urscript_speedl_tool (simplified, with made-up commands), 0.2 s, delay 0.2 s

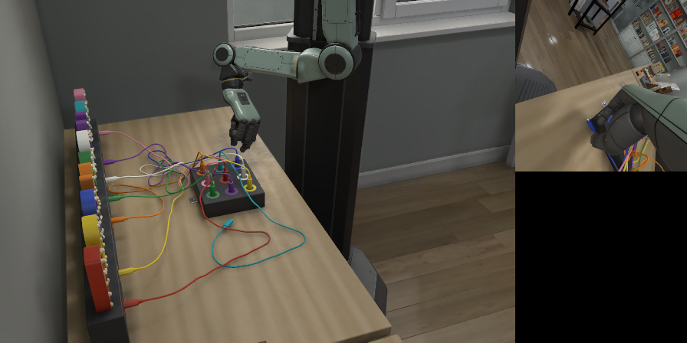R -61 761 1361, -26 96 -11, 63 9 -77, 10, tips 19 36 149, 21 77 150, 8 52 89, -14 49 80. Base. Camera 840, 0 53 85, 100 1 0

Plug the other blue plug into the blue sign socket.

speedl(in_tool([-0.002, 0.033, 0.024, -0.23, -0.14, -0.11]), a=5)
rq_move(234)
set_thumb([0.000, 0.000, 0.000])
set_index([0.000, 0.000, 0.000])
set_middle([0.000, 0.000, 0.000])
set_ring([0.000, 0.000, 0.000])
set_base([0.000, 0.000, 0.00])
